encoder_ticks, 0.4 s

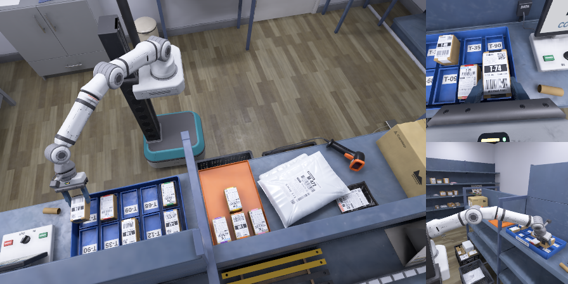R joints 121 61 41 28 48 -48, -316 -767 106, 4 -61 -79, -100 -6 0, 57. Torso joints 547. Base. Camera 193 -1120 1112, 6 47 -88, 99 -16 -1
3429,2748,2520,2366,2597,1500,57,547,0,0,2048

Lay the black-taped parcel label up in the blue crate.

3427,2771,2549,2383,2548,1469,52,547,0,0,2048
